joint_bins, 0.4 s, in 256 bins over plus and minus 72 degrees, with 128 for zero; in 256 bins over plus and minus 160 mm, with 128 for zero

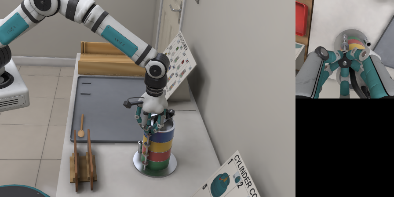R joints 43 38 81 0 61 -74, 515 -421 220, -1 0 -100, 85 52 0, 21, tips 0 -19 146, 17 -5 147, 11 15 146, -10 14 147, -17 -6 147. Torso joints 697. Base. Camera -69 -1286 997, 46 71 -53, 87 -49 9

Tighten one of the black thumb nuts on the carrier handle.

128 128 128 128 128 144 9 128 129 127 127 128 126 127 127 126 128 127 127 128 129 127 128 128 128 128
